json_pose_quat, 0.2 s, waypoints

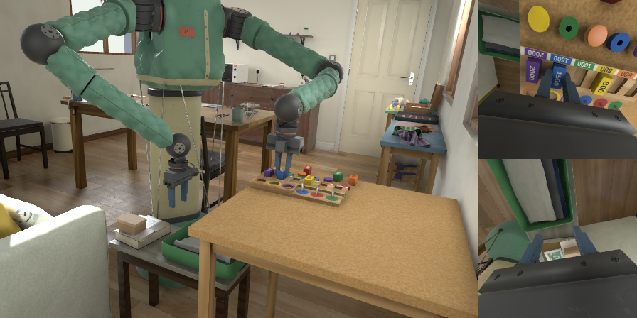R 567 -224 640, 0 0 -100, 56 -83 0, 60. L 815 45 799, 0 0 -100, 82 57 0, 21. Base. Camera 1693 -609 1151, -84 47 -28, 47 88 5
{"right": {"position": [0.567, -0.224, 0.640], "rotation": [0.001, -0.955, -0.296, -0.001], "gripper": 0.060}, "left": {"position": [0.815, 0.045, 0.799], "rotation": [0.001, 0.465, 0.885, -0.001], "gripper": 0.021}, "base": [0.000, 0.000, 0.000]}

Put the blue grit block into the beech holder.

{"left": {"position": [0.815, 0.046, 0.801], "rotation": [0.000, 0.465, 0.885, -0.001], "gripper": 0.016}}
